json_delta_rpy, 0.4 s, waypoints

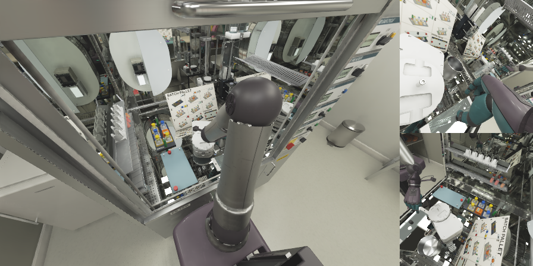R 451 -218 167, 2 -20 -98, 55 -81 18, 27, tips 15 18 125, 15 76 126, 6 44 74, -10 40 66, -21 39 59. Base. Camera 15 119 784, 63 -29 -72, -42 -91 0

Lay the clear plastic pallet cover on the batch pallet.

{"arm": {"position": {"x": -33.7, "y": -46.7, "z": -0.5}, "rotation": {"roll": 6.3, "pitch": -0.4, "yaw": -19.9}, "thumb": {"thumb_x": -0.1, "thumb_y": 0.1, "thumb_z": 0.0}, "index": {"index_x": -0.7, "index_y": -0.1, "index_z": -0.1}, "middle": {"middle_x": 0.0, "middle_y": 0.1, "middle_z": 0.5}, "ring": {"ring_x": 0.0, "ring_y": 0.1, "ring_z": 0.2}, "little": {"little_x": 0.3, "little_y": 0.1, "little_z": -0.8}}, "base": {"forward": -0.1, "left": -0.2, "turn_left": 0.0}}
